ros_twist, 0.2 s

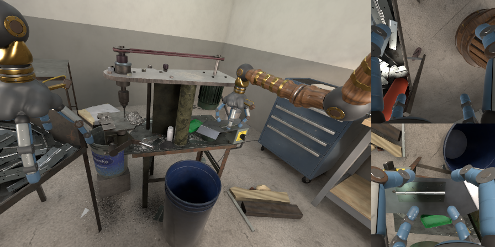R 607 -484 219, 0 0 -100, 71 71 0, 98, tips 0 -59 179, 59 0 179, 0 59 179, -59 0 179. L 493 321 322, 0 0 -100, 0 -100 0, 195, tips 0 110 179, 110 0 179, 0 -110 179, -110 0 179. Camera 18 190 643, 73 -47 -49, -47 -87 14

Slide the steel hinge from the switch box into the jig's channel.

right_twist: {linear: {x: 0.014, y: 0.002, z: -0.018}, angular: {x: 0.00, y: 0.00, z: 0.00}}
right_gripper: {position: 0.077}
right_thumb: {thumb_x: 0.000, thumb_y: 0.035, thumb_z: 0.000}
right_index: {index_x: -0.034, index_y: 0.000, index_z: 0.000}
right_middle: {middle_x: 0.000, middle_y: -0.034, middle_z: 0.000}
right_ring: {ring_x: 0.034, ring_y: 0.000, ring_z: 0.000}
left_twist: {linear: {x: 0.000, y: 0.000, z: 0.000}, angular: {x: 0.00, y: 0.00, z: 0.00}}
left_gripper: {position: 0.195}
left_thumb: {thumb_x: 0.000, thumb_y: 0.000, thumb_z: 0.000}
left_index: {index_x: 0.000, index_y: 0.000, index_z: 0.000}
left_middle: {middle_x: 0.000, middle_y: 0.000, middle_z: 0.000}
left_ring: {ring_x: 0.000, ring_y: 0.000, ring_z: 0.000}
